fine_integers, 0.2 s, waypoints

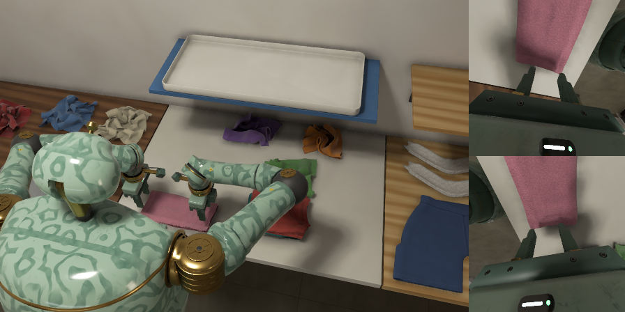R 407 -114 72, 2 0 -100, 100 0 2, 45. L 411 104 73, 2 0 -100, -100 -1 -2, 45. Base. Camera -322 -451 1217, 64 20 -74, 25 -97 -4
40750,-11433,7231,22071,22120,197,4485,41056,10354,7279,-22225,21949,-222,4509,0,0,0

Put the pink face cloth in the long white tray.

45316,-11121,6881,22088,22138,58,4485,45491,10116,6829,-22289,22011,-183,4509,-2,1,0
